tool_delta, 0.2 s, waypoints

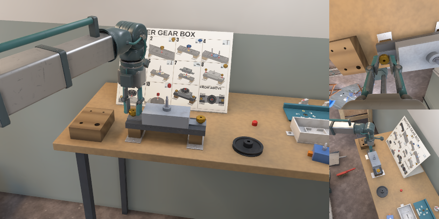R -89 417 782, 0 100 0, 95 0 -31, 26. Camera 507, 1 47 88, 100 -2 0

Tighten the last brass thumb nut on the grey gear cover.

R500500500500500501474
